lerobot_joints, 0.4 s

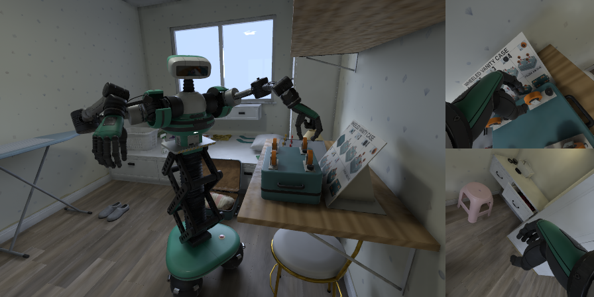R joints 132 98 -107 115 -115 86 -131, 423 -490 1116, 1 1 -100, 82 -57 0, 42, tips 15 18 125, 21 75 125, 4 76 125, -12 76 122, -28 78 109. L joints 112 17 -105 59 73 -82 78, 672 141 1110, 0 -1 -100, -81 -59 1, 27, tips 14 -26 124, 24 -68 125, 7 -68 125, -10 -40 66, -21 -39 60. Torso joints 290. Base. Camera 1103 -626 1336, -75 59 -30, 63 78 -4
{"right_j1.pos": 132.3, "right_j2.pos": 98.4, "right_j3.pos": -107.3, "right_j4.pos": 115.4, "right_j5.pos": -114.6, "right_j6.pos": 86.2, "right_j7.pos": -130.8, "right_grip.pos": 44, "right_thumb_x.pos": 15.0, "right_thumb_y.pos": 18.3, "right_thumb_z.pos": 124.5, "right_index_x.pos": 21.0, "right_index_y.pos": 74.8, "right_index_z.pos": 124.8, "right_middle_x.pos": 4.1, "right_middle_y.pos": 75.8, "right_middle_z.pos": 125.0, "right_ring_x.pos": -12.4, "right_ring_y.pos": 76.3, "right_ring_z.pos": 121.8, "right_little_x.pos": -27.6, "right_little_y.pos": 77.8, "right_little_z.pos": 109.1, "left_j1.pos": 112.1, "left_j2.pos": 17.2, "left_j3.pos": -104.6, "left_j4.pos": 58.7, "left_j5.pos": 73.4, "left_j6.pos": -82.3, "left_j7.pos": 78.0, "left_grip.pos": 28, "left_thumb_x.pos": 14.5, "left_thumb_y.pos": -25.8, "left_thumb_z.pos": 124.1, "left_index_x.pos": 24.0, "left_index_y.pos": -67.9, "left_index_z.pos": 125.3, "left_middle_x.pos": 6.6, "left_middle_y.pos": -67.7, "left_middle_z.pos": 125.2, "left_ring_x.pos": -9.7, "left_ring_y.pos": -40.3, "left_ring_z.pos": 66.0, "left_little_x.pos": -21.1, "left_little_y.pos": -38.9, "left_little_z.pos": 59.6, "t1.pos": 289.5, "forward.pos": 0.0, "left.pos": 0.0, "turn_left.pos": 0.0}

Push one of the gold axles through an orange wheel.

{"right_j1.pos": 132.3, "right_j2.pos": 98.4, "right_j3.pos": -107.3, "right_j4.pos": 115.4, "right_j5.pos": -114.6, "right_j6.pos": 86.2, "right_j7.pos": -130.8, "right_grip.pos": 44, "right_thumb_x.pos": 15.0, "right_thumb_y.pos": 18.7, "right_thumb_z.pos": 123.8, "right_index_x.pos": 21.0, "right_index_y.pos": 75.0, "right_index_z.pos": 124.8, "right_middle_x.pos": 4.1, "right_middle_y.pos": 75.9, "right_middle_z.pos": 125.0, "right_ring_x.pos": -12.5, "right_ring_y.pos": 76.5, "right_ring_z.pos": 121.7, "right_little_x.pos": -27.5, "right_little_y.pos": 77.6, "right_little_z.pos": 109.1, "left_j1.pos": 112.1, "left_j2.pos": 17.2, "left_j3.pos": -104.6, "left_j4.pos": 58.8, "left_j5.pos": 73.4, "left_j6.pos": -82.2, "left_j7.pos": 78.0, "left_grip.pos": 71, "left_thumb_x.pos": 15.4, "left_thumb_y.pos": 11.6, "left_thumb_z.pos": 123.3, "left_index_x.pos": 16.7, "left_index_y.pos": -105.4, "left_index_z.pos": 123.8, "left_middle_x.pos": 6.1, "left_middle_y.pos": -43.0, "left_middle_z.pos": 76.5, "left_ring_x.pos": -9.7, "left_ring_y.pos": -40.3, "left_ring_z.pos": 66.2, "left_little_x.pos": -20.8, "left_little_y.pos": -38.9, "left_little_z.pos": 59.6, "t1.pos": 289.5, "forward.pos": 0.0, "left.pos": 0.0, "turn_left.pos": 0.0}
